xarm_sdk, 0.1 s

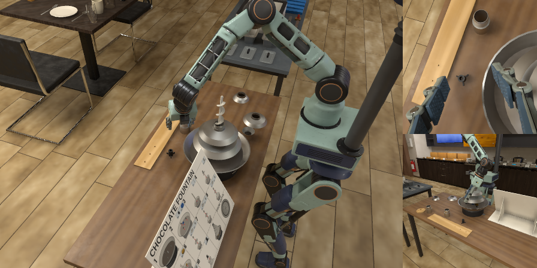R 546 154 913, 25 -39 -89, -83 -55 1, 68. Base. Camera 166 1033 1777, 22 -69 -69, -94 -34 4
arm.set_servo_cartesian([546.3, 153.7, 913.4, 179.3, -27.4, -56.3])
arm.set_gripper_position(421)
base.move(0.0, 0.0, 0.0)

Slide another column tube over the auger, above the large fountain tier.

arm.set_servo_cartesian([564.9, 107.6, 891.3, 179.8, -28.4, -57.5])
base.move(-0.1, 0.1, 0.0)
